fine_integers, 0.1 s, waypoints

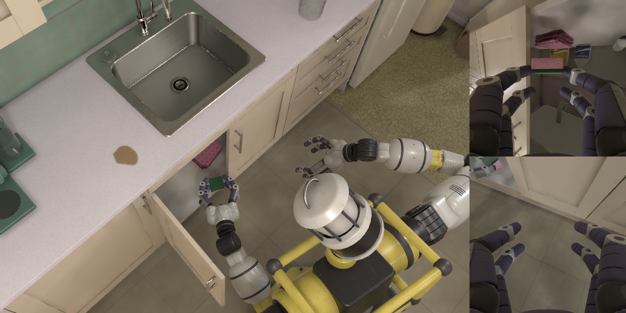R 641 -345 212, 53 41 -74, 61 -79 0, 125, tips 29 -75 235, 29 75 235, -29 75 235, -29 -75 234. L 778 94 188, 90 -37 -24, 37 93 -4, 67, tips 29 46 235, 29 -47 235, -29 -44 234, -29 44 234. Camera 18 533 2141, 38 -27 -89, -54 -84 2
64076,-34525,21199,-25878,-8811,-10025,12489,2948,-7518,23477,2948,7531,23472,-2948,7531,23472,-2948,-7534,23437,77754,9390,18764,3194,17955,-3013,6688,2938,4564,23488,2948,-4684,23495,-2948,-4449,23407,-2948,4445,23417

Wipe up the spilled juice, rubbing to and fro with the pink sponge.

64051,-34511,21186,-25880,-8843,-10023,12430,2948,-7575,23477,2948,7490,23439,-2948,7490,23440,-2948,-7560,23438,72753,8256,18767,3130,17852,-2962,5122,2938,4290,23407,2948,-4353,23429,-2948,-4383,23387,-2948,4456,23413
